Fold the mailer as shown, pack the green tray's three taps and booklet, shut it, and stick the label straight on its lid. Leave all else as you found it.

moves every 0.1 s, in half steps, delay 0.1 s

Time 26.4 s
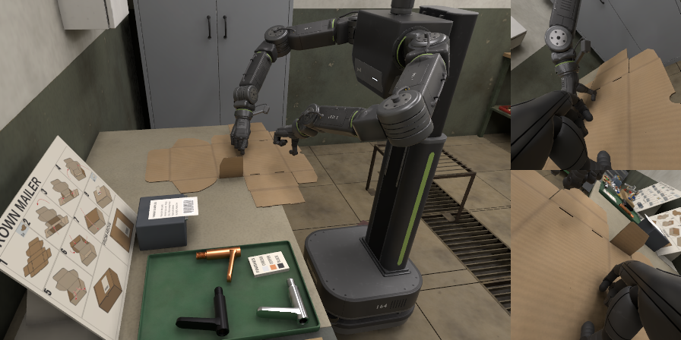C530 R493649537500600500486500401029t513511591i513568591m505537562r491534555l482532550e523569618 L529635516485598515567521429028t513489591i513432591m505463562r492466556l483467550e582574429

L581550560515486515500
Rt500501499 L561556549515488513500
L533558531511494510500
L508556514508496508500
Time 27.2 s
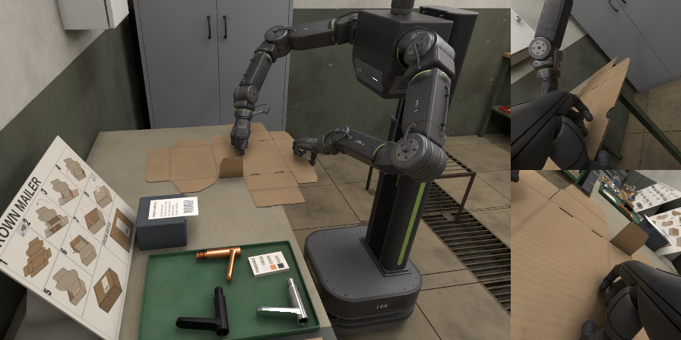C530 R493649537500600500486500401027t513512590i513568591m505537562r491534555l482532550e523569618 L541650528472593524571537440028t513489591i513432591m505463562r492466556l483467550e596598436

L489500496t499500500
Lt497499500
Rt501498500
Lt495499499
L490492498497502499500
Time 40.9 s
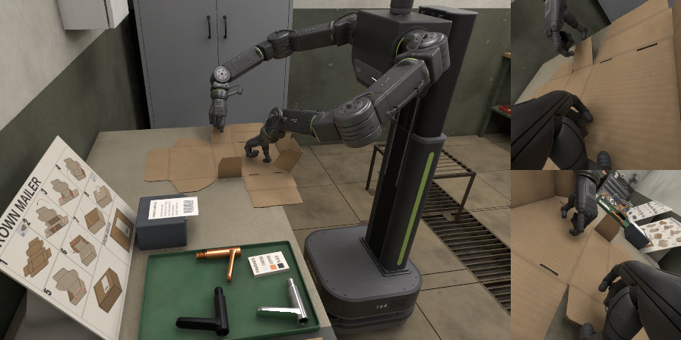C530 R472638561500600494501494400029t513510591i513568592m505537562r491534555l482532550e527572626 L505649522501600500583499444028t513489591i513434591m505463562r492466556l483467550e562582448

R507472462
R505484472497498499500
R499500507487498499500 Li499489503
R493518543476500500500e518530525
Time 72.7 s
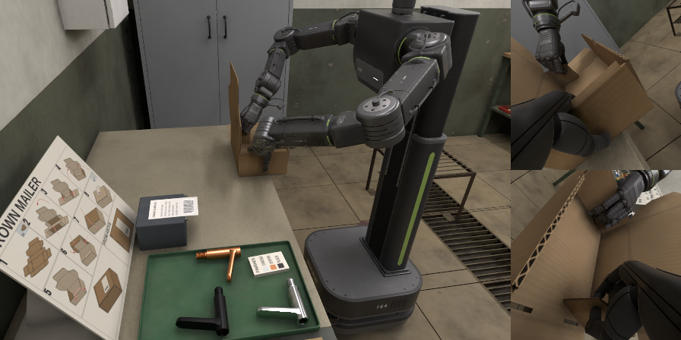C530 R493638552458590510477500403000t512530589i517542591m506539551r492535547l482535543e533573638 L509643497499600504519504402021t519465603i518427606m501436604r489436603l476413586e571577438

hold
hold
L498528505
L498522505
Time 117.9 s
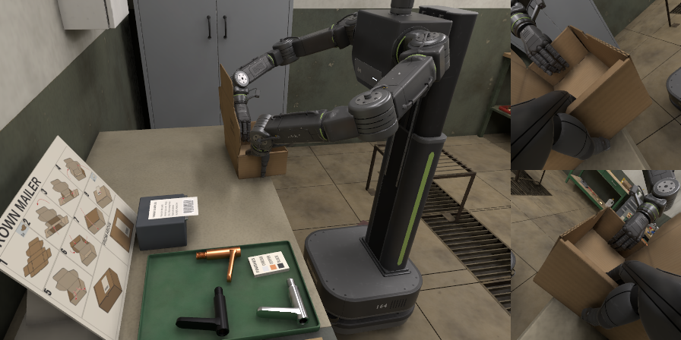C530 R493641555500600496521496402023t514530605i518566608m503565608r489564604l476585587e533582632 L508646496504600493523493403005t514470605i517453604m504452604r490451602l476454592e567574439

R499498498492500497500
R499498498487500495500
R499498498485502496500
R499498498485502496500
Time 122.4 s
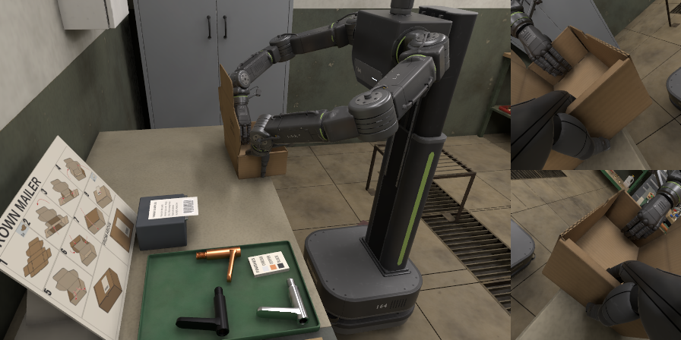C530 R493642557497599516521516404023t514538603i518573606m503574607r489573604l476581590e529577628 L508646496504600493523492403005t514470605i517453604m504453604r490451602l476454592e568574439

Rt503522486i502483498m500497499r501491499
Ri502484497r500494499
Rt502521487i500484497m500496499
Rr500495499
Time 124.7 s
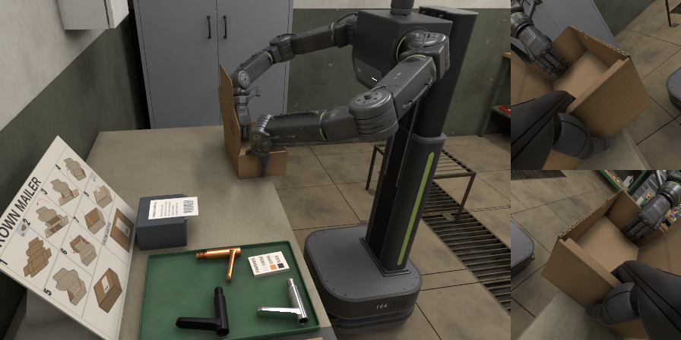C530 R493643556498599514521515403004t513537604i516555607m504554605r488556604l476581590e529578628 L508646496504600493523492403005t514470605i517453604m504453604r490451602l476454592e567574439

R499524494490500493500
R499528494490500493500
R499526494493502494500
hold
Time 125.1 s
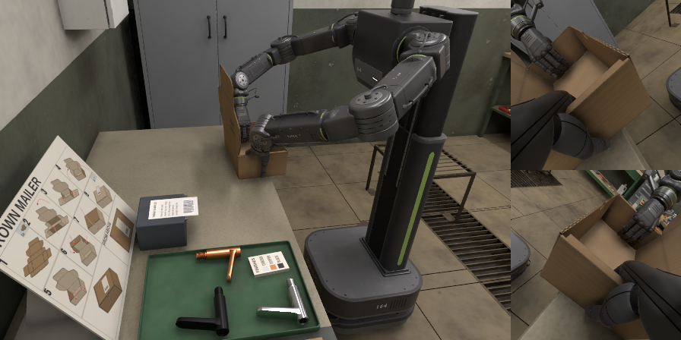C530 R493644556501600508521508403004t513536604i516553607m504552603r489554603l476581590e530580628 L508646496504600493523492403005t514470605i517453604m504453604r490451602l476454592e567574439

Rt501513493i500497499
Rt502519490i499496500
Rt503522488i499495500
Rt505529484i499495499r500497500
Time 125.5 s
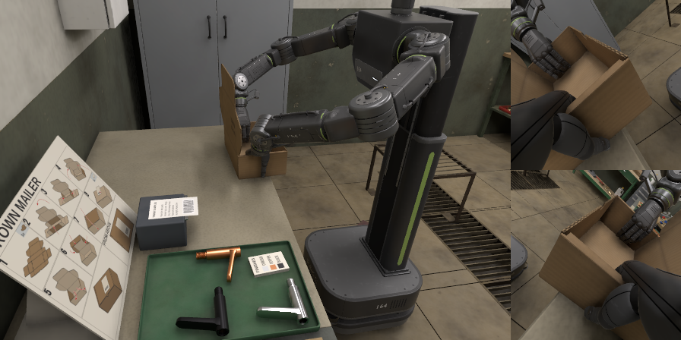C530 R493644556501600507521507402004t512534604i516551607m504550602r489553603l476580590e530580628 L508646496504600493523492403005t514470605i517453604m504453604r490451602l476454592e567574439

R499514498i499495499r500496499 L505524496501500493500
R499506498501500497500i499494499 L505516496502500495500
R492500492 L502508495501500497500
R482498484499502498500 L496502491
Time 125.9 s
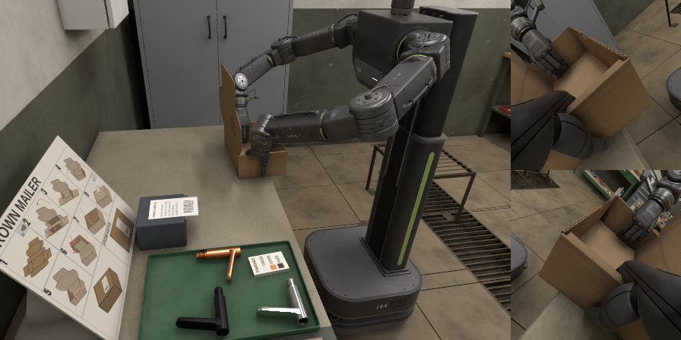C530 R493644556501600507521507403004t513534603i514551607m504551603r489552603l476580590e530580629 L508645496503600493523493403005t514470605i517453605m504452605r490451602l476454592e568574439

R471498474500504500500 L484498483502500499500
R464498468500506500500 L470498476502502499500
R459498466500506500500 L460500474
R456500465500506500500e480496441 L456500474499504498500
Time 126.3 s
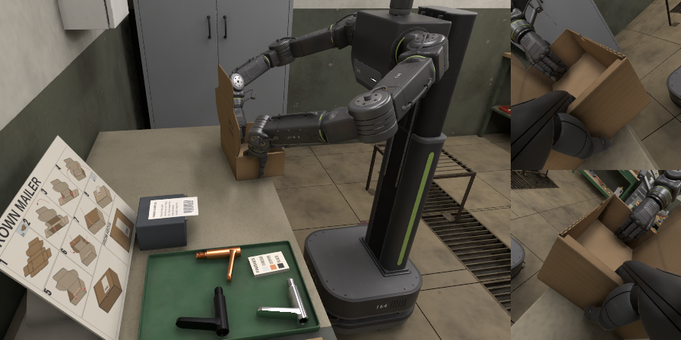C530 R488644552502600507520507402004t512534604i514551607m504551603r488553604l476580590e528581623 L505645493503600493522493403005t514470605i517452605m504452605r490451602l476455592e567575440

R456500465500506500500 L453500473499504498500
R456500465498506501500 L453500473500504500500
R455500463498508501500 L453500473502504499500
R455500463 L453500473500504500500
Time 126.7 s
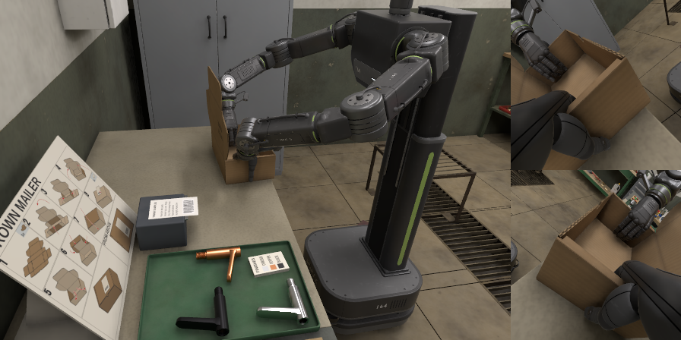C530 R481644547502600508518507402004t512534604i514551607m504551603r488553604l476580590e526580616 L498645488504600493521492402005t514470605i517452605m504452605r490451602l476455592e564576443

R464500468500506500500 L452500471500506500500
R478500479 L450500472
L460500478500504500500
hold
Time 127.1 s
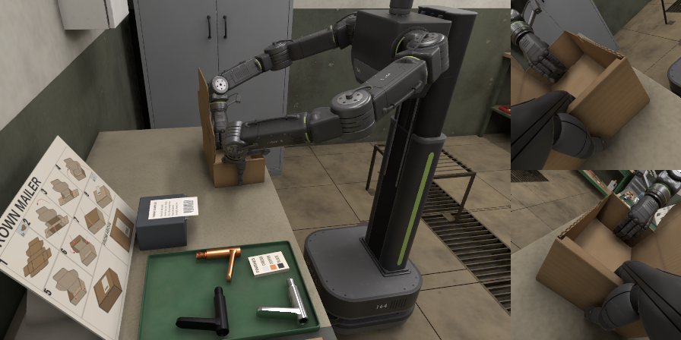C530 R475644542502600508516507402004t512534604i514551607m504551603r488553604l476580590e524580605 L488645482503600493518493402005t514470605i517452605m504452605r490451602l476455592e557577451

hold
hold
hold
hold
hold
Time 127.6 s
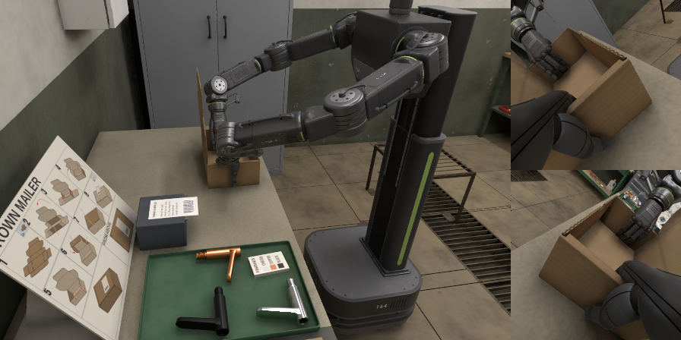C530 R475644542502600507515507401004t513535604i514552607m504551603r488553604l476580590e524580605 L486645481503600493517492402005t514470605i517452605m504452605r490451602l477454592e556577453

R503500503
R504500505
hold
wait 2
R503498503t503519491i500495499m500493497r500497499 L502498499t499490497i500504499m500502499
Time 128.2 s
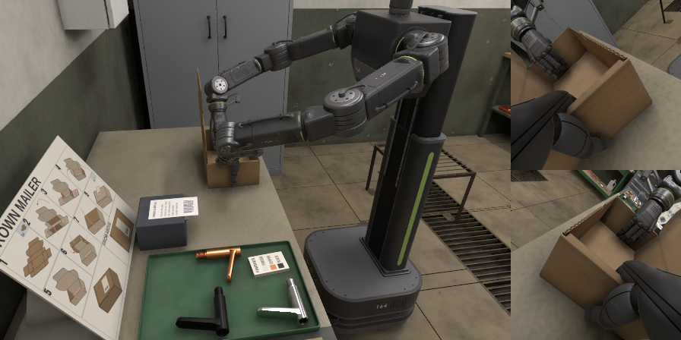C530 R475644542502600507515507401004t513535603i514552608m504552603r488553604l476581590e524580606 L486645481503600493517492402005t514470605i517452605m504452605r490451602l476454592e556577453

R503496503t501505499i500499500m500498500r500499500 Lt500498500i500501500m500501500l500501500
Rt500499500i500501500m500501500r500501500l500501500 L502496499t500501500i500499500m500499500r500499500l500499500
R501490502t500499500i500501500m500501500r500501500l500501499 L503490501t500501500i500499500m500499500r500498500l500498500
R501460502t500498500i499502500m500501500r500502499l500502499 L503462501t500502500i500498500m500498500r500497500l500498500e498476490
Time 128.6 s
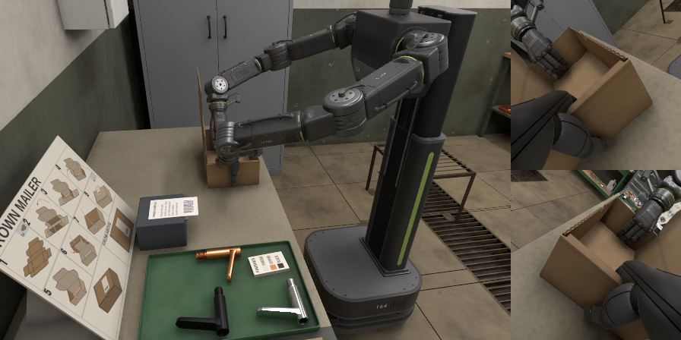C530 R475644542502600507515507401007t512534604i514553608m504554604r488554604l476581590e524580606 L486645481503600493517492402008t514471606i518451605m504451605r490451601l476453592e556577453

R501426502t500498500i499503500m500502500r500503499l500503499 L503428501t500502500i500498500m500497500r500497500l500498500
R503400501t500492500i499508499m500507501r500504499l500505497 L504400500t500507499i500493499m500493499r500493500l500493499
R503392501t500486500i501513498m500511501r500505499l501505497e490448522 L504390500t499511499i500488500m500489500r500490500l499487500
R504390500i502508498m500510501r501505499e490446517 L504390500m500492500l500488500
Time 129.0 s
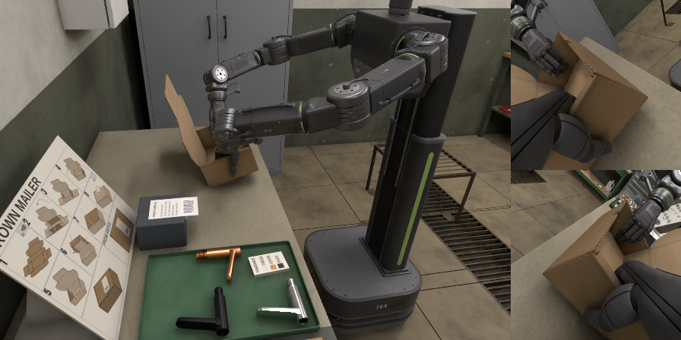C530 R475630542502600507515507401021t512526604i513559607m503560604r488558603l476584588e523574611 L486631481503600493517492402022t514477605i518443605m504443605r490443602l476445592e557569448

R503396501i503504498m500505500l501502499e493450514 L503396501i500495500l500491500
R503426501i502499499m500500501l500502499e493466503 L503426501t499502500r500499501
Ri502498499m500498500l500501500 Li500501500
R503488501i502499500m500496500l500499500
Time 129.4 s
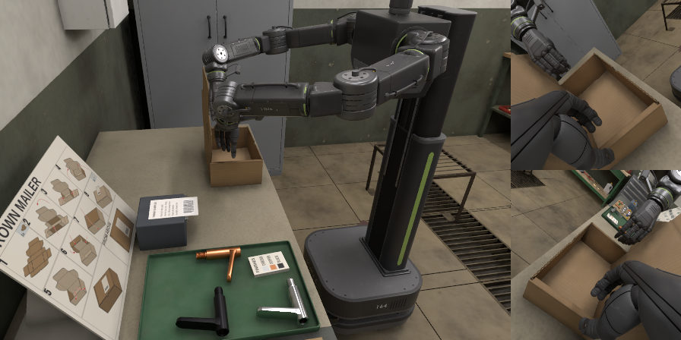C530 R475616542502600507515507401032t512518604i516562605m503565605r489562602l476586587e522567613 L486618481503600493517493402032t513483605i518438605m504439605r490438602l476437592e558564445

Rm500497500l500498501
Rt500499500l500497501 L503498501
Rl501497502
Rl501497502
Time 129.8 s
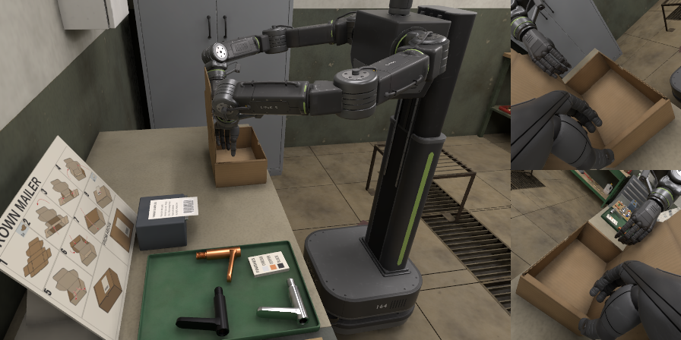C530 R475616542502600507515507401031t512518604i518562605m504561605r489562602l476583588e521567613 L486617481503600493517493402032t512483605i518439605m504439605r490439603l476436592e558563445

Rl500496502
Rl500496502 L505498502
Rl500496502
Rl500496501
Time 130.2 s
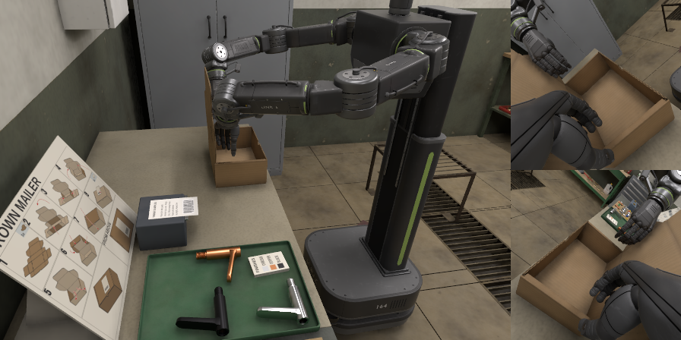C530 R475616542502600507515507401031t512517604i518562605m504561605r489562602l476579590e521567613 L486617481503600493517493402032t512483605i518439605m504439605r490439603l476436592e558563445

Rl500496501
Rl500497501
Rl500497500 L503498501
hold
Rl500496500 Li500499500
Rl500496500 Lt500504501i500494502m500496501r500502499l501501500
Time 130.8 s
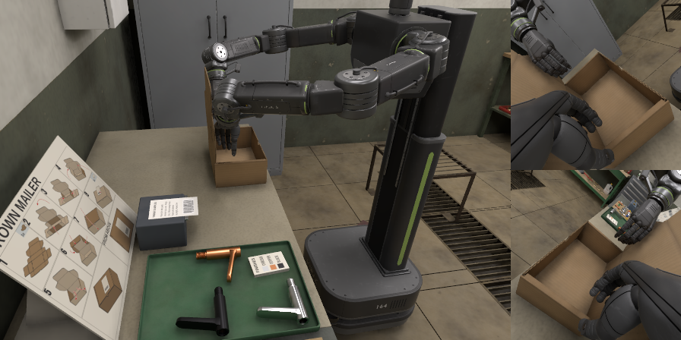C530 R475616542502600507515507401031t512517604i518562605m504561605r489562602l477572592e522567613 L487617481503600493517493402032t512483605i518439605m504439605r490439603l476436592e558563445

Rl500495500 Lt500514501i501485502m500488501r501515491l502510498
Rl500495500 Lt500522500i502477500m501479501r501525475l504523488
Rl500495500 Lt500522497i502479497m502477499r502523461l505529470
Lm502483498r501512467l503519464
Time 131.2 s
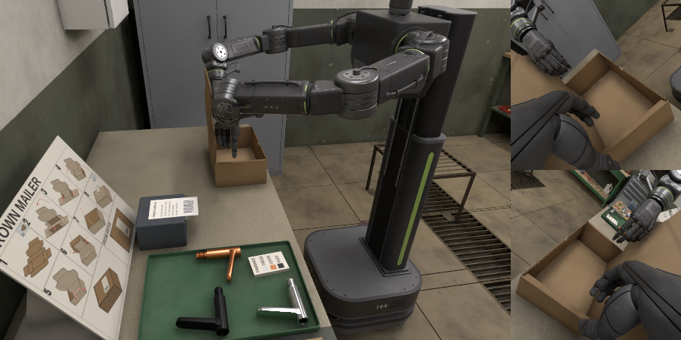C530 R475616542502600507515507401031t512517604i518562605m504561605r489562602l476565592e522567613 L487617481503600493517493402074t512504605i519416606m504419607r491464577l481461578e558563445

Lr500501481l501507475
Lt500502500r500500492
Lm500499500r500500496
R506496515 L508498492500494500500t500494501i500504501m500506500l500500496
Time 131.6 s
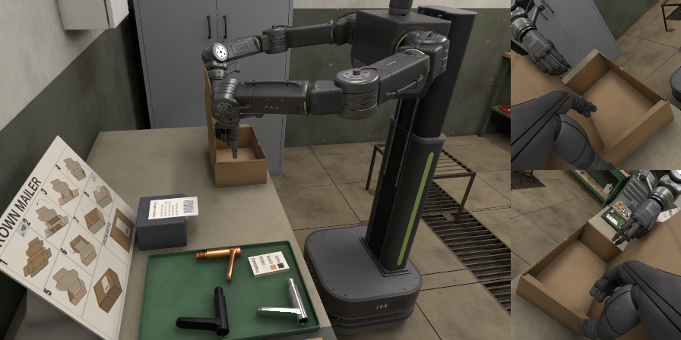C530 R475616542502600507515507401031t512517604i518562605m504561605r489562602l476563592e522567613 L487617481503600493517493402081t512510603i520411604m506410605r491466557l482468553e558563445

R518492545 L520496471501480502500t500488501i500510501m500511500
R527486576 L533494451501466502500t500488501i500512501m500513500
R535484598 L542492438501456502500i500512500m500513501
R538482606 L544490432501452502500t500496499i500511500m500512501e571486438
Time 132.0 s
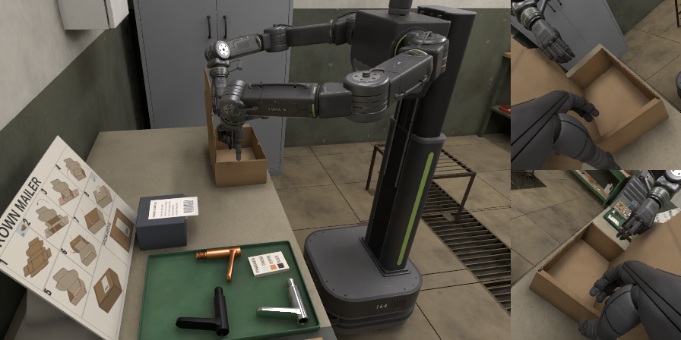C530 R477615550502600507515507401031t512517604i518562605m504561605r489562602l476563592e523567619 L490617476504600494529493405063t513498606i520422606m506422605r491466556l482468550e563563440

R539484607500502500500 L544492430501450502500t500496498i500505500m500505500e575486443
R541484609499504498500 L541492429501450502500t500493500i500504500m500504500e576484449
R545486611497508499500 L539494430502450504500t500494500i500503500m500504499r500500499e572486455
R552488613497512499500 L536496427501452502500t500499500i500501500m500501500
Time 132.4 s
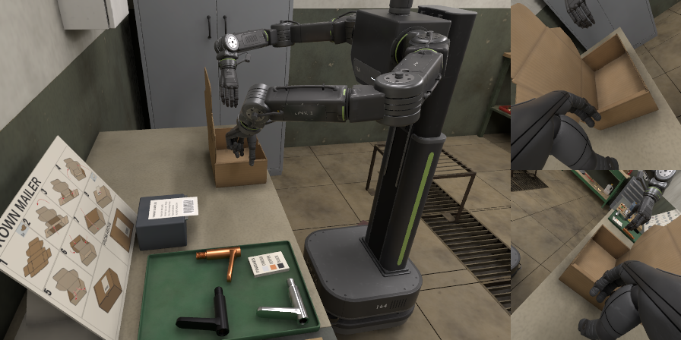C530 R484612570501600506513506401031t512517604i518562605m504561605r489562602l476563592e532565640 L497616463504600496558494419047t513491605i520431606m505432605r491466556l482468550e579560428

R560490616498518501500 L533498426501452502500t500499500i500501500m500502500
R564492616498524501500 L527498422501452502500t501485498i500508499m500507499r500500499l501499499
R567494617496528502500 L522502420501450502500t500499500i500501500m499500500r500500501l501500500
R569494616496530500500 L516504418501450502500t500501500m500497500r500500501
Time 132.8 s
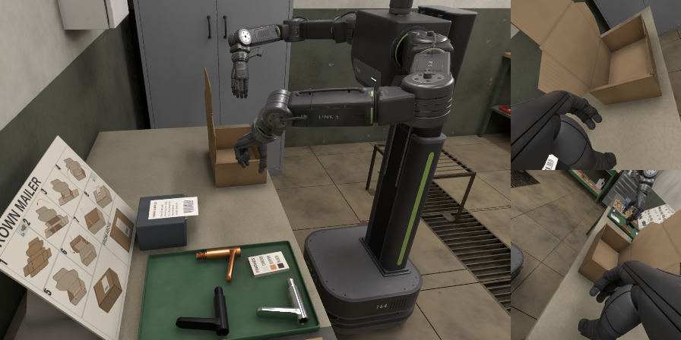C530 R493611587501600505502505400031t512517604i518562605m504561605r489562602l476563592e543564653 L502616452504600497576495436035t513484604i520436605m505437605r491466555l482467549e587558424

R571494615496530500500 L510508415500450504500
R571494615496530500500 L507510412500452504500m500498500
R571494615496530502500 L502512410499452503500t500501500
R571494615496530502500 L501512408501452502500
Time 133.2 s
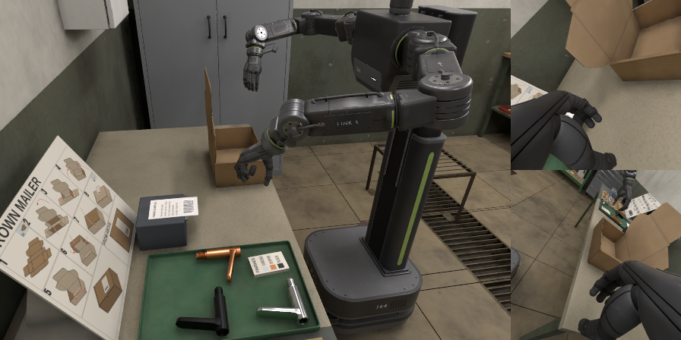C530 R505610608501600501483502402031t512517604i518562605m504561605r489562602l476563592e568557670 L503617435503600499593497463043t513488605i520433606m505432605r491466556l482468550e596558421

R571494615496530502500e627452536 L499512409499452503500
R562496601498526501500e610462521 L499512409499450503500e505496498
R543496566 L499512409499450503500e502496499
R520498530499508498500 L498512407500450504500e496498500
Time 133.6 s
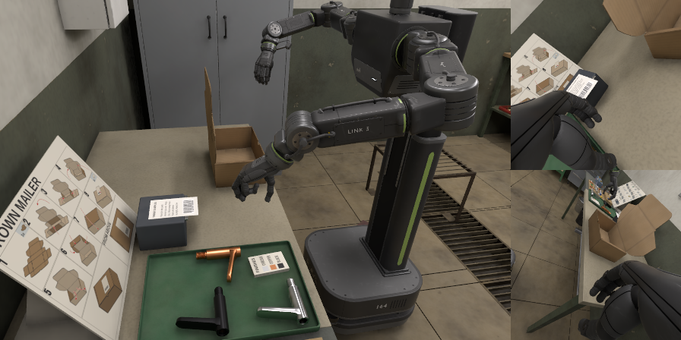C530 R516609625499600500468500405031t512517604i518562605m504561605r489562602l476563592e588549675 L503619420502600500600498491044t513489605i520433606m505432605r491466556l482468550e597558421

R504500509499502498500 L496514408500452504500
L497512418499458503500
L499508448500472500500
hold
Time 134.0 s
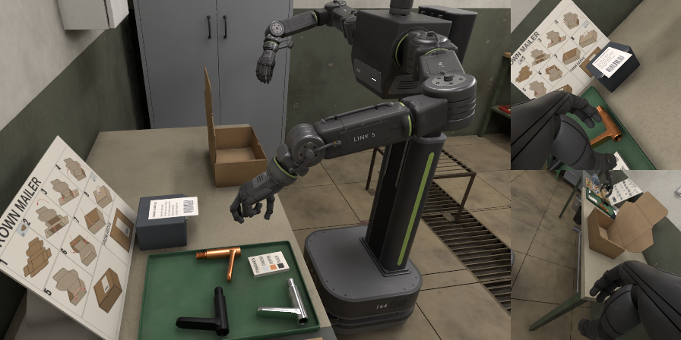C530 R516609626500600499467499406031t512517604i518562605m504561605r489562602l476563592e588549675 L502622406500600500599499516044t513489605i520433606m505432605r491466556l482468550e596559421

hold
L502498499
L502498499498500501500
hold
hold
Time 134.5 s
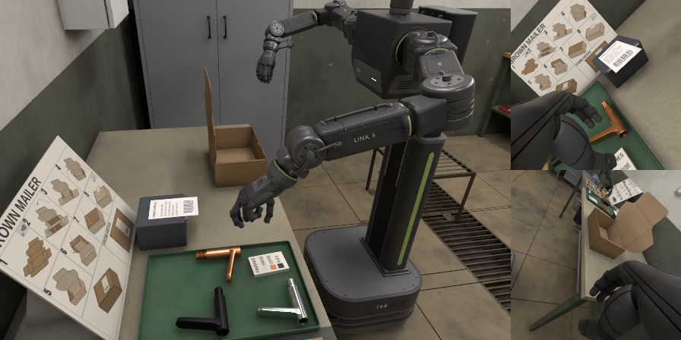C530 R516609626500600499467500406031t512517604i518562605m504561605r489562602l476563592e588549675 L502622405500600500598500518044t513489605i520433606m505432605r491466556l482468550e596559421

hold
B503505500
B510516500
B519529499
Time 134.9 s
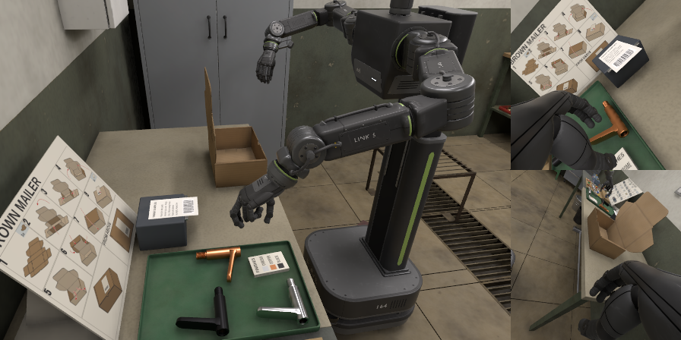C530 R516609626500600499467499406031t512517604i518562605m504561605r489562602l476563592e587549672 L502621405500600499598500518044t513489605i520433606m505432605r491466556l482468550e595559418

B526540499
B530548499
R499498494 B532551500
B532550499
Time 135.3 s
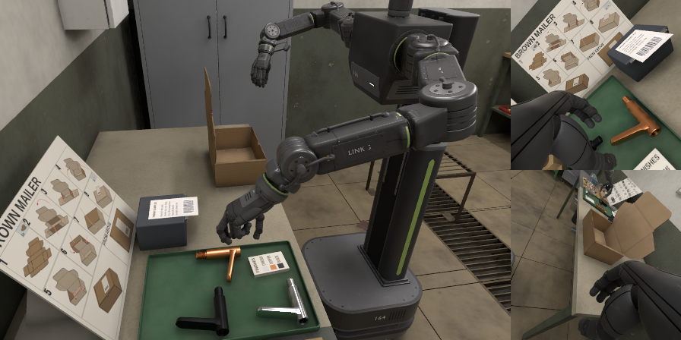C530 R508609606500600500467500406031t512517604i518562605m504561605r489562602l476563592e579549652 L494622385500600500598500517044t513489605i520433606m505432605r491466556l482468550e587559398

B529544499
B523535499
B515523500
B506511500
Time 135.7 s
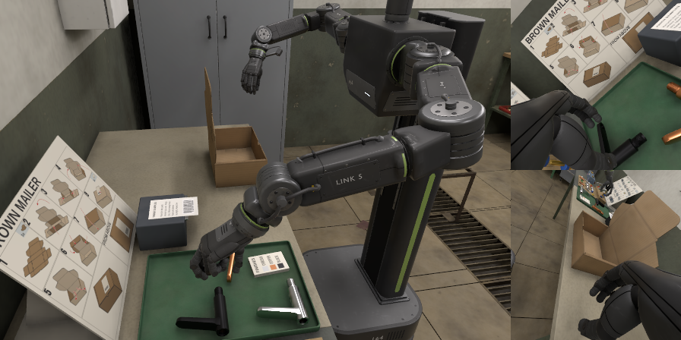C530 R500609587500600500467500406031t512517604i518562605m504561605r489562602l476563592e573549636 L486623366500600500599499517044t513489605i520433606m505432605r491466556l482468550e580559381

hold
hold
hold
hold
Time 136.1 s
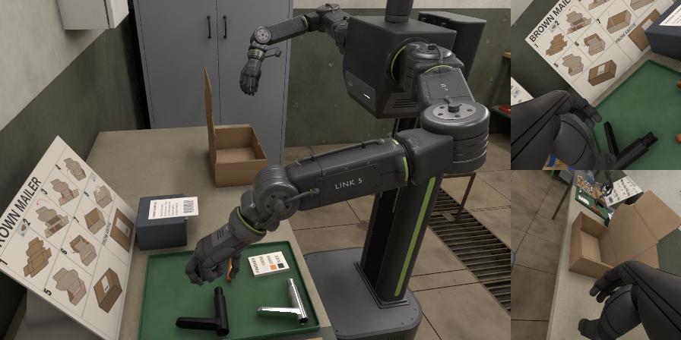C530 R501609587500600499467499406031t512517604i518562605m504561605r489562602l476563592e573549635 L486621366500600500599500517044t513489605i520433606m505432605r491466556l482468550e580559381

hold
hold
hold
L503496503
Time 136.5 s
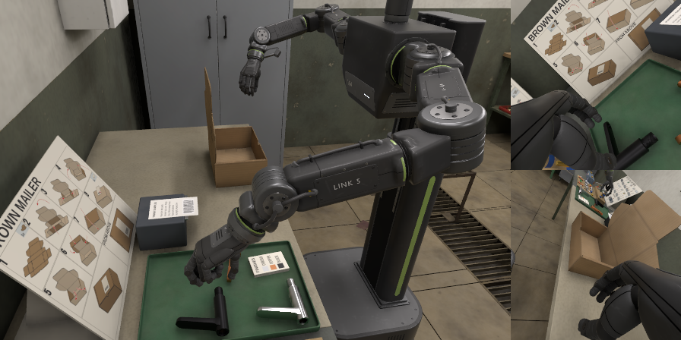C530 R500609586500600500467500406031t512517604i518562605m504561605r489562602l476563592e573549635 L486622365500600500599500517044t513489605i520433606m505432605r491466556l482468550e580559381

hold
hold
hold
hold
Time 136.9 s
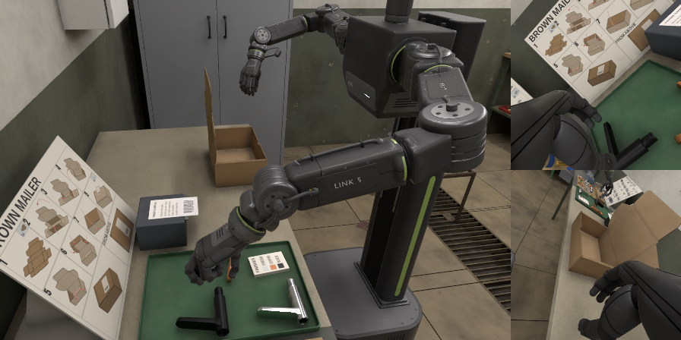C530 R500609586500600499467499406031t512517604i518562605m504561605r489562602l476563592e573549635 L486622366500600500599500517044t513489605i520433606m505432605r491466556l482468550e580559381

L504526500500498500500
L508554499500494500500
L511576500500492500500
L508580499
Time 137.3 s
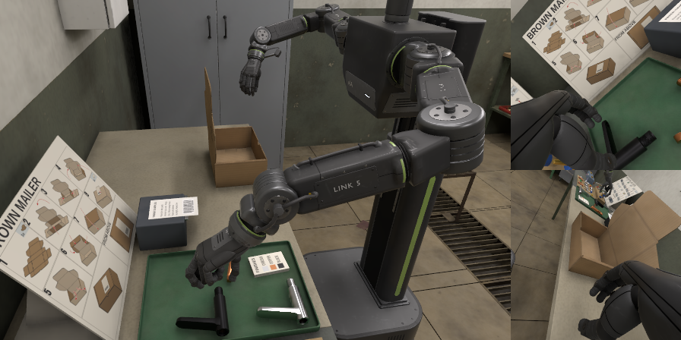C530 R500609586500600499467499406031t512517604i518562605m504561605r489562602l476563592e573549635 L486625366500600500598500518044t513489605i520433606m505432605r491466556l482468550e579560381

L506572499501496502500
L504562500
L504554500
L503546501
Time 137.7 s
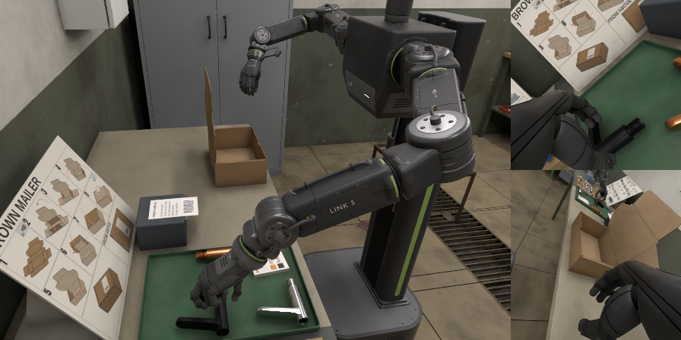C530 R500609586500600499467500406031t512517604i518562605m504561605r489562602l476563592e573549635 L487639365500600500598500521044t513489605i520433606m505432605r491466556l482468550e577565383

L503532501
hold
L503504501
hold
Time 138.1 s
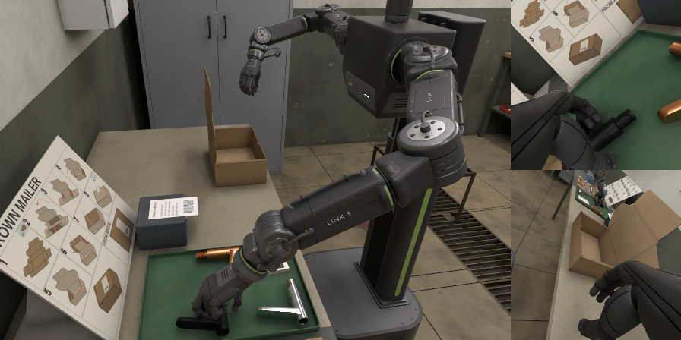C530 R500609586500600499467500406031t512517604i518562605m504561605r489562602l476563592e573549635 L487644366500600500598500521044t513489605i520433606m505432605r491466556l482468550e575567383

hold
Lt500495500i500505500m500505500
hold
Lt500495500i500505500m500505500
Lt500496500i500506500m500505500
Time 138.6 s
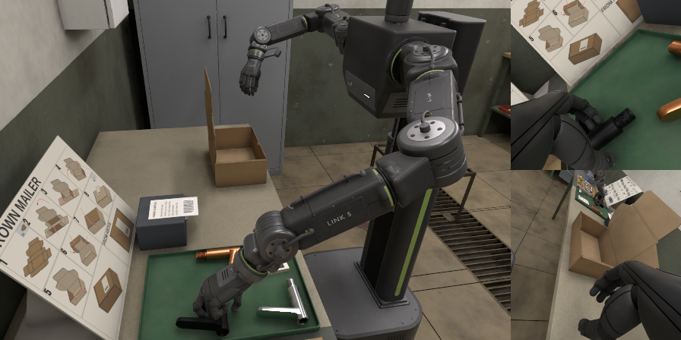C530 R500609586500600499467500406031t512517604i518562605m504561605r489562602l476563592e573549635 L487644366500600500598500521036t513485605i520437606m505436605r491466556l482468550e575567383

Lt500496500i500506500m500505500
Lt500496500i500506500m500505500
Lt500495500i500506500m500505500
Lt500495500i500506500m500505500
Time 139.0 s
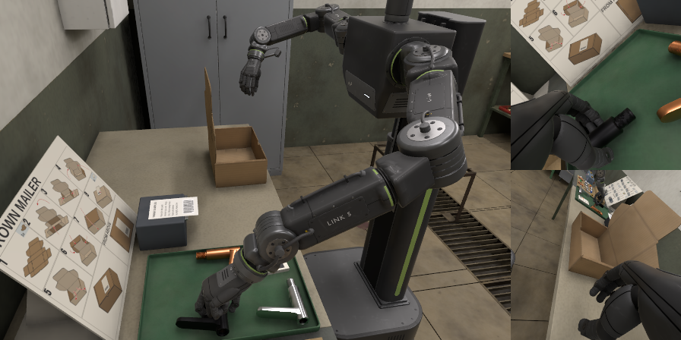C530 R500609586500600499467500406031t512517604i518562605m504561605r489562602l476563592e573549635 L487644366500600500598500521025t513480605i520443606m505442605r491466556l482468550e575567383

Lt500495500i500501500m500505500
Lt500495499i500504499m500502499
Lt501484495i499510497m500507497r500500498l500499499
Lt503474489i498515494m500512494l500500498
Lt503472488i497516494m499514494r500500497l501500498
Lt503471488i497517494m499514494l501500498
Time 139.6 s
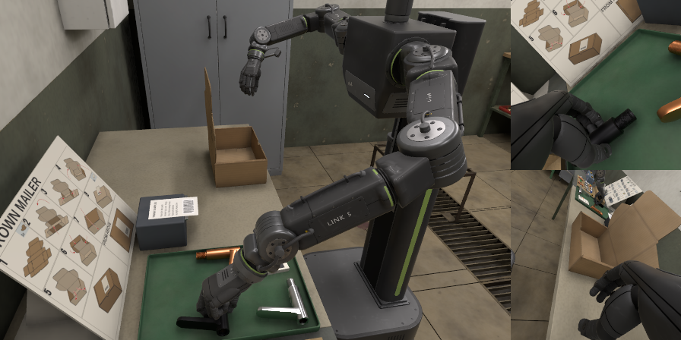C530 R500609586500600499467500406031t512517604i518562605m504561605r489562602l476563592e573549635 L487644365500600500598500521018t513477604i520446605m506445605r491466554l482467549e575567383

Lr500500498l501500498
Lr500500498l500500498
Lr500500498l500500498
hold
L501494502r500500498l500499498
L502470504
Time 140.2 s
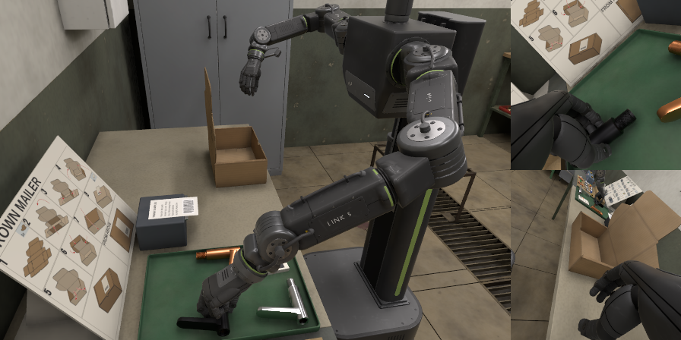C530 R500609586500600499467500406031t512517604i518562605m504561605r489562602l476563592e573549635 L487644365500600500598500521018t512477604i520447606m505446605r492467551l482467545e575567383

L502440510500502500500
L506412534500510500500t504471488r500499498l500499499
L511398561500520500500e538454483
L516394585500528500500
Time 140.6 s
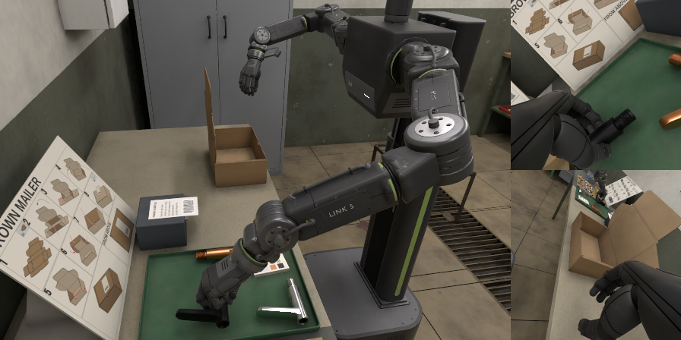C530 R500609586500600500467500406031t512517604i518562605m504561605r489562602l476563592e573549635 L487635368500600500598500519018t512477604i520447606m505446605r492466548l482466544e580562381

L518398599500534500500
L521412611500536500500
L523430621500538500500r500499499
L526452628500540500500
